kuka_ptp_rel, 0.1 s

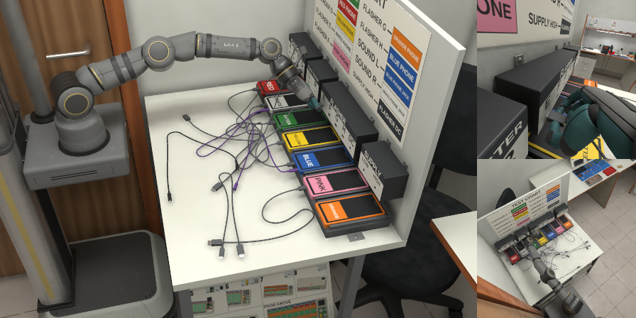R joints -15 70 -42 37 -6 50 114, 740 -99 919, 60 -4 -80, -2 -100 3, 2, tips 13 31 90, 15 54 91, 5 38 52. Torso joints 487. Base. Camera 253 -1234 1760, 16 74 -65, 97 -22 -1

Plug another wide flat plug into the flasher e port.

GRIP(0.1)
